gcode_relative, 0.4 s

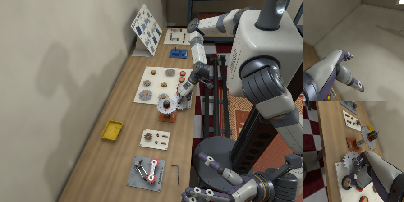R 331 -70 29, 8 -17 -98, 71 70 -6, 16, tips 17 25 107, 18 67 109, 6 45 64, -10 43 56, -22 41 51. L 257 539 448, 95 -30 14, -24 -91 -34, 96, tips 15 12 123, 21 -106 124, 4 -106 125, -13 -107 122, -28 -104 102. Base. Camera 287 715 890, 21 -64 -74, -97 -21 -9

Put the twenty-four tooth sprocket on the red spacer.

T1 G91 G1 X12.1 Y-28.7 Z10.5 A7.8 B9.3 C9.7 S0.5
